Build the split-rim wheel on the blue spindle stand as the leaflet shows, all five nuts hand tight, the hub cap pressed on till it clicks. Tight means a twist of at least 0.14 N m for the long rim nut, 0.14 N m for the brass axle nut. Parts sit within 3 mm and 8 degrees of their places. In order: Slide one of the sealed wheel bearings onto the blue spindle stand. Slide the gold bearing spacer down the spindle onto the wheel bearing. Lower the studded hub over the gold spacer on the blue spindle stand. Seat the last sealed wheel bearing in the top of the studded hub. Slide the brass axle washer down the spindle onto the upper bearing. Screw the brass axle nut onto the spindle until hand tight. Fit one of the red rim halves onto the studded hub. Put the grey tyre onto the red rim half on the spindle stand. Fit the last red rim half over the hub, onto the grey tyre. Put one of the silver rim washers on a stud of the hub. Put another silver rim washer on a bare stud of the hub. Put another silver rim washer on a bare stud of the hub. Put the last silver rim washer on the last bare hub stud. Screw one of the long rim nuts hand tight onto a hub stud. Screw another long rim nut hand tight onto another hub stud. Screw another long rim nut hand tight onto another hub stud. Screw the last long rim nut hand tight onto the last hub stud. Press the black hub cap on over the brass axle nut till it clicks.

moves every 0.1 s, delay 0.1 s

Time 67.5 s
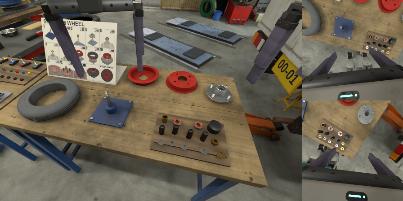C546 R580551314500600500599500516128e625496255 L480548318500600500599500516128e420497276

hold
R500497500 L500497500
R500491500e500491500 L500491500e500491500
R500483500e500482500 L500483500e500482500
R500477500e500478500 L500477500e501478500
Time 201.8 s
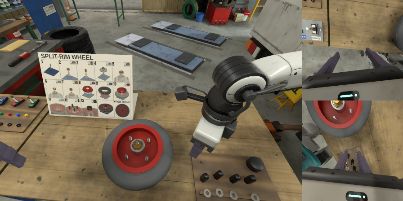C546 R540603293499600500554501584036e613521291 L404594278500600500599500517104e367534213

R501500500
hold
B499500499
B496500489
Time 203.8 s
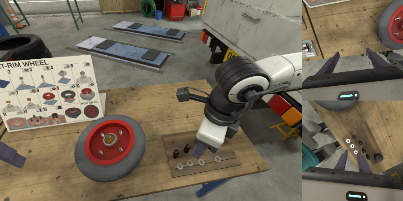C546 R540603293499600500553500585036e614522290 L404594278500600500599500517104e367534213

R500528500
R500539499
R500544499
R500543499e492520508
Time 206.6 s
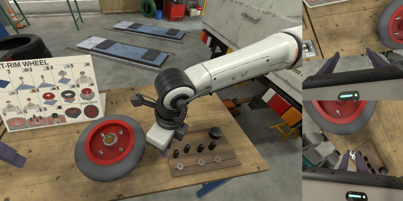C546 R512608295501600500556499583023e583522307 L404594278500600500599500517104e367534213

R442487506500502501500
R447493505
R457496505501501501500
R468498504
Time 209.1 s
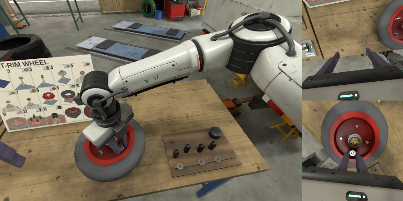C546 R477614299500600500559500581023e549528308 L404594278500600500599500517104e367534213

R500508500
R500508500
R500506500
hold
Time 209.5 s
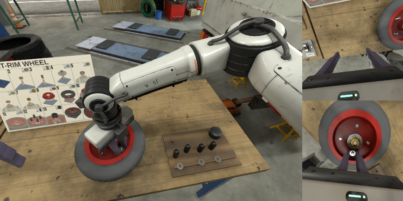C546 R477618299500600500559500581023e549530309 L404594278500600500599500517104e367534213

R500501500
hold
R500500500
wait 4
R500499500
hold
hold
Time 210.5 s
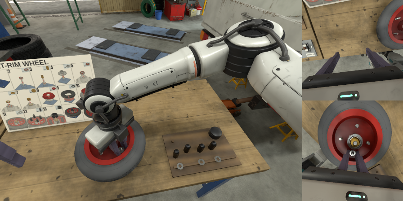C546 R477618299500600500559500581023e549530309 L404594278500600500599500517104e367534213

hold
R500500500500500500510
R500500500500500500508
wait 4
R500495500
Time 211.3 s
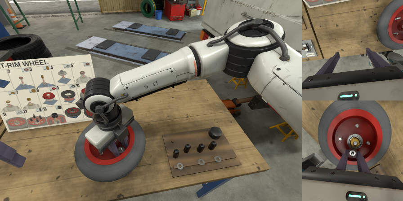C546 R477618299500600500559500581031e549530309 L404594278500600500599500517104e367534213

R500485500
R502474499500500500505
R505465499
R518468497
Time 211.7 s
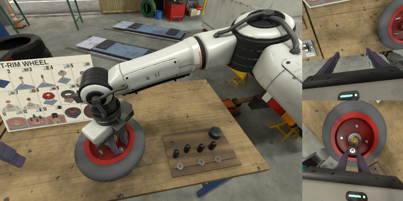C546 R478610299500600500559500581031e550527308 L404594278500600500599500517104e367534213

R539480493
R553496491
R557510491
R556520490e550503496
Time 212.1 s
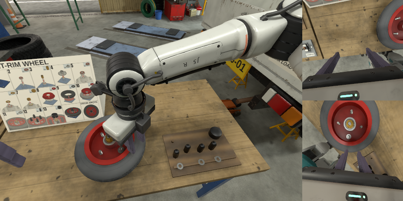C546 R496603296499600500559500581036e565521309 L404594278500600500599500517104e367534213

R554525490
R551525491
R547524492
R539520493
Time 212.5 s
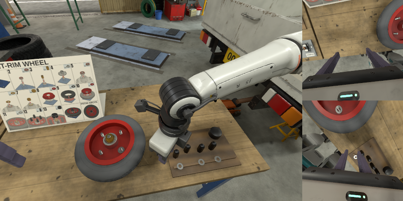C546 R519614292499600500559500581036e588525306 L404594278501600500599499517104e367534213

R531516494
R520511496
R509505499
R502501500
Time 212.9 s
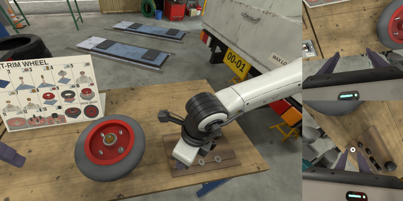C546 R530620289499600500559500581036e601529300 L404594278500600500599500517104e367534213

hold
hold
R500509500
R500518500
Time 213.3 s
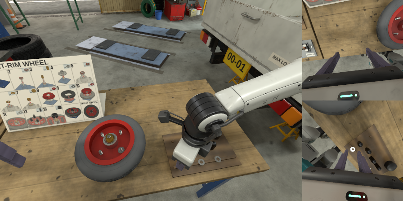C546 R531621289500600500559500581036e601529300 L404594278500600500599500517104e367534213

R500522501
R500522501
R499518500e497507503
R500512500
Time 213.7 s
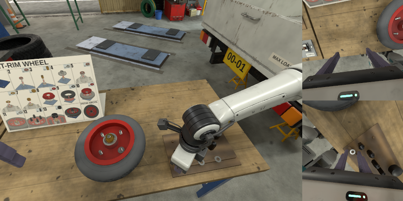C546 R531630289500600499559500581036e600535302 L404594278500600500599500517104e367534213

R500506500
hold
hold
R500499500501500500476
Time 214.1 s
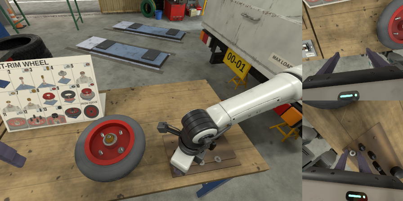C546 R531633289500600500559500581036e598536302 L404594278500600500599500517104e367534213

hold
R500500500500500500500
hold
hold
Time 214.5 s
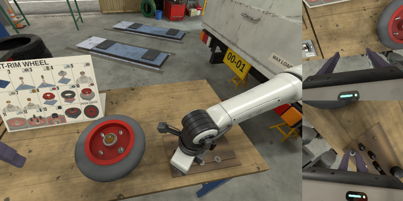C546 R531633289500600500559500581022e598536302 L404594278500600500599500517104e367534213

hold
R500490500
R499477500
R493467502
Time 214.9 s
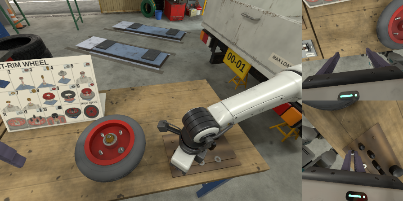C546 R531629289500600500559500581012e599535302 L404594278500600500599500517104e367534213

R490471503
R493486502
hold
hold
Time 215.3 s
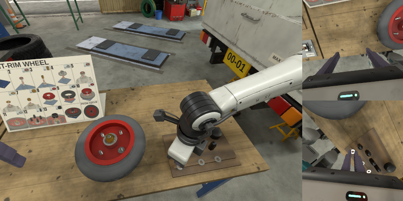C546 R528620291500600500559500581012e598529302 L404594278500600500599500517104e367534213

R505501498500500500524
R508501497
R506501497
hold
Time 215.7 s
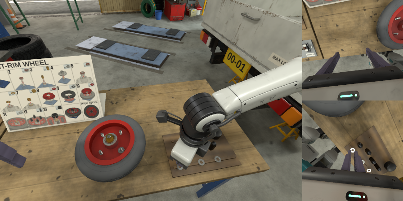C546 R530620290500600500559500581012e600529301 L404594278500600500599500517104e367534213

hold
hold
hold
hold
R501509500
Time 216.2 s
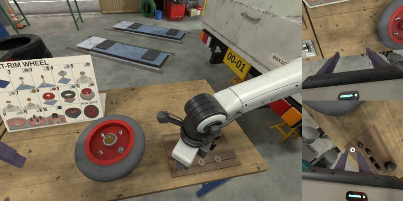C546 R530620289500600500559500581036e600529301 L404594278500600500599500517104e367534213

R502519500
R502523500
R501522500
R500517500
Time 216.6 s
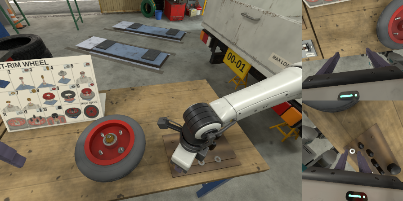C546 R531628289500600500559500581036e600533301 L404594278500600500599500517104e367534213

R500512500
R500506500
hold
hold
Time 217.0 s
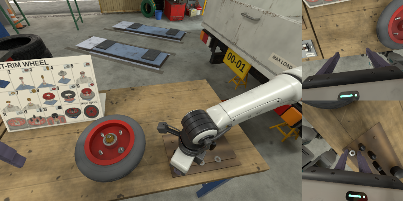C546 R531633289500600500559500581036e599537302 L404594278500600500599500517104e367534213

R500500500500500500476
hold
hold
hold
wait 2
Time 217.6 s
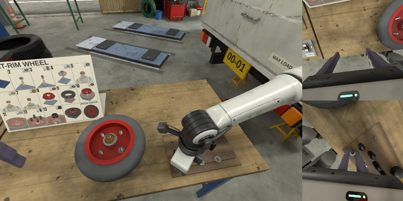C546 R531633289500600500559500581022e599537302 L404594278500600500599500517104e367534213

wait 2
R500489500
R498477500
R492467502
R484462505499500500500e489476503
